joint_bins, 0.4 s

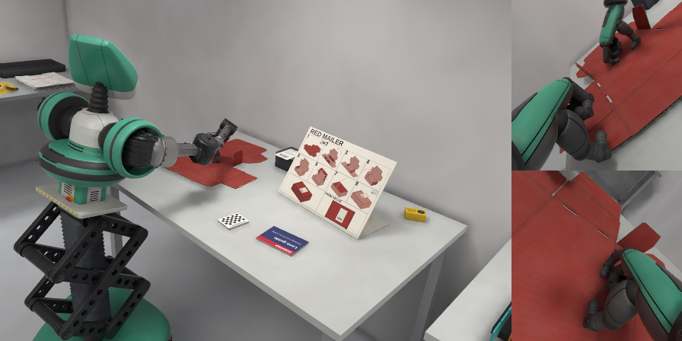R joints 86 8 -70 40 96 -69 -61, 645 5 -3, 0 -3 -100, 10 99 -3, 25, tips 15 19 106, 17 74 105, 6 44 73, -10 41 65, -21 39 59. L joints 70 73 -79 139 16 -56 73, 477 156 36, 32 -8 -94, -92 21 -33, 11, tips 16 -17 107, 20 -42 63, 6 -44 74, -10 -40 66, -21 -39 60. Torso joints 176. Base. Camera -775 -1327 858, 73 55 -42, 62 -78 6

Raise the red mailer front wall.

128 128 128 127 128 128 128 75 128 128 128 128 128 128 128 128 128 128 128 128 128 128 128 125 50 123 124 118 28 158 29 128 128 128 128 128 128 128 128 128 128 128 128 128 128 128 128 128 128 128
